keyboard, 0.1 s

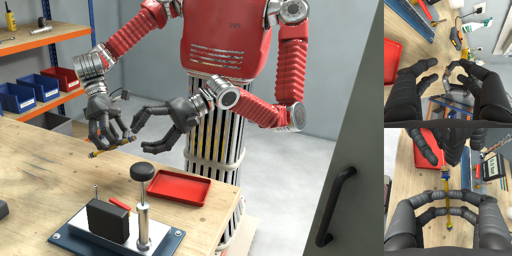R -175 449 715, 37 74 -56, -33 -45 -83, 0, tips 18 -9 127, 18 7 127, -18 8 128, -18 -8 128. L -105 402 707, -84 42 -33, -46 -88 5, 40, tips 18 28 146, 18 -28 146, -18 -28 146, -18 28 146. Camera 537, 2 46 89, 100 -5 0

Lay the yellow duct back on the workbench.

L> d3 r1
